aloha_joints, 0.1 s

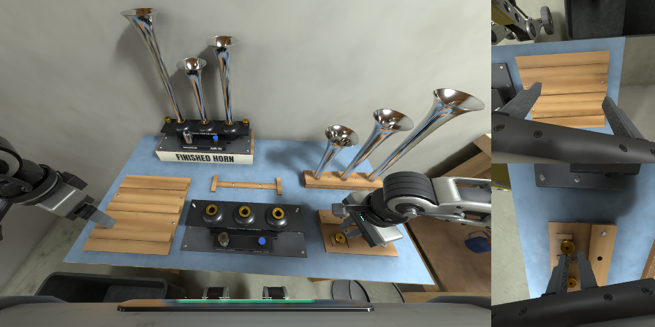R joints 80 78 -116 137 -120 68 -37, 251 -280 55, 0 0 -100, 98 21 0, 16. L joints 122 102 -133 135 -103 87 -164, 261 365 138, 0 0 -100, 34 94 0, 98. Torso joints 459. Base. Head 0 52. Camera 115 0 517, 62 0 -78, 0 -100 0
[2.127, 1.781, -2.314, 2.354, -1.790, 1.513, -2.864, 0.90, 1.392, 1.368, -2.033, 2.388, -2.089, 1.181, -0.651, 0.15, 0.459, 0.000, 0.000, 0.000, 0.000, 0.900]

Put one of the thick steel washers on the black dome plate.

[2.128, 1.782, -2.313, 2.354, -1.790, 1.514, -2.865, 0.90, 1.415, 1.148, -1.964, 2.423, -2.027, 1.281, -0.429, 0.12, 0.459, 0.000, 0.000, 0.000, 0.000, 0.899]
